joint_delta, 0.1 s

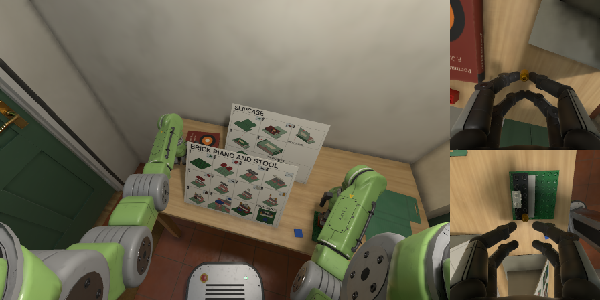R joints 36 -35 61 77 133 128 -62, 337 -388 122, 0 -2 -100, -94 34 -1, 25, tips 19 -21 146, 18 20 147, -18 20 146, -18 -20 146. L joints 1 24 28 32 32 -101 32, 603 203 63, 0 -1 -100, -100 -3 0, 10, tips 19 12 146, 18 -14 146, -18 -5 145, -18 6 145. Torso joints 826. Base. Head 0 55. Camera 103 0 862, 57 0 -82, 0 -100 0

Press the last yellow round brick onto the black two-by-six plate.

R500500499500501499500499t500500500i500500500m500500500r500500500 L500490520505509479510490t500489495i500516494m500515493r500486493 B500500500 E501500
